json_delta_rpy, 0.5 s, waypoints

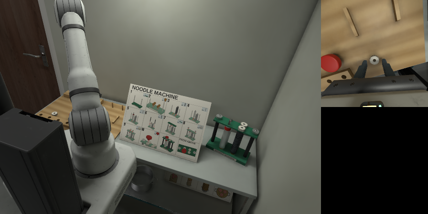R 370 268 47, 0 0 -100, -25 -97 0, 44. Base. Camera -367 -355 814, 78 24 -57, 33 -94 6

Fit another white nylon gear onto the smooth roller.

{"arm": {"position": {"x": 1.0, "y": 0.7, "z": -20.0}, "rotation": {"roll": -0.5, "pitch": -0.3, "yaw": 0.3}}}
